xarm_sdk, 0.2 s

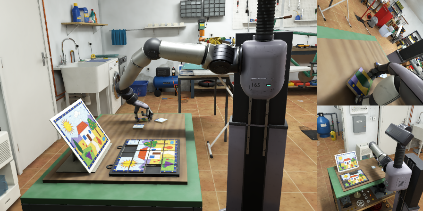R -11 -560 825, 1 0 -100, -54 84 -1, 46, tips 13 11 105, 20 70 106, 6 70 105, -8 34 53. Base. Camera 1198 -40 1266, -91 -32 -27, -33 94 -4
arm.set_servo_cartesian([-11.2, -560.4, 825.1, -179.7, 0.2, -147.6])
arm.set_gripper_position(487)
arm.move_thumb(12.5, 10.9, 104.6)
arm.move_index(19.6, 69.8, 105.6)
arm.move_middle(5.6, 69.6, 105.2)
arm.move_ring(-8.1, 34.1, 53.1)
base.move(0.0, 0.0, 0.0)

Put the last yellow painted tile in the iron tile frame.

arm.set_servo_cartesian([-11.2, -560.5, 828.1, -179.7, 0.2, -147.6])
arm.set_gripper_position(329)
arm.move_thumb(13.6, 21.2, 103.8)
arm.move_index(19.7, 63.7, 105.6)
arm.move_middle(5.6, 62.4, 104.4)
arm.move_ring(-8.2, 34.1, 51.6)
base.move(-0.2, -0.1, 0.0)
